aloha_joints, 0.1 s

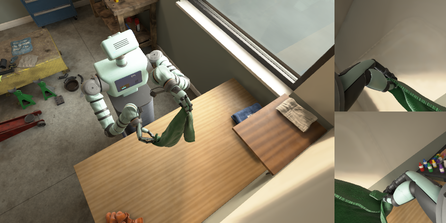R joints 52 11 -18 121 26 -112 146, 550 -66 443, 74 62 -26, 64 -77 -1, 0, tips 9 28 105, 18 39 104, 3 42 107. L joints 99 26 -23 84 42 -118 79, 593 90 682, 75 14 -65, -64 -11 -76, 0, tips 13 -31 105, 19 -43 106, 4 -42 105. Torso joints 301. Base. Camera 855 -188 1342, -40 27 -88, 51 86 3
[1.735, 0.447, -0.400, 1.471, 0.742, -2.053, 1.372, 0.00, 0.013, -0.031, 0.105, 0.019, -0.043, 0.106, 0.004, -0.042, 0.105, 0.903, 0.191, -0.314, 2.119, 0.462, -1.963, 2.555, 0.00, 0.009, 0.028, 0.105, 0.018, 0.039, 0.104, 0.003, 0.042, 0.107, 0.301, 0.000, 0.000, 0.000]

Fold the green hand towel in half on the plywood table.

[1.731, 0.448, -0.396, 1.478, 0.744, -2.058, 1.372, 0.00, 0.015, -0.055, 0.094, 0.016, -0.028, 0.099, 0.004, -0.034, 0.101, 0.903, 0.190, -0.314, 2.119, 0.463, -1.963, 2.555, 0.00, 0.016, 0.057, 0.091, 0.016, 0.022, 0.095, 0.004, 0.029, 0.099, 0.301, 0.000, 0.000, 0.000]
